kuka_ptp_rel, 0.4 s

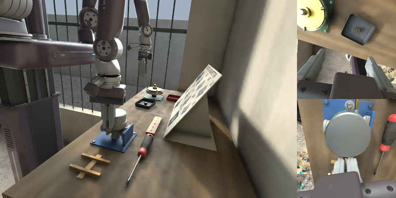R joints -12 47 11 127 1 -5 -93, 337 -130 90, 0 0 -100, 97 25 0, 8. L joints 31 5 45 113 0 16 -23, 293 329 182, 1 0 -100, 15 -99 0, 90. Torso joints 848. Base. Camera 558 -514 325, -24 92 -32, 96 28 9

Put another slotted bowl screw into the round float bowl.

R: PTP_REL {A1 0.27, A2 0.17, A3 0.05, A4 0.01, A5 -3.35, A6 -0.48, A7 2.94}
R: GRIP(18.0)
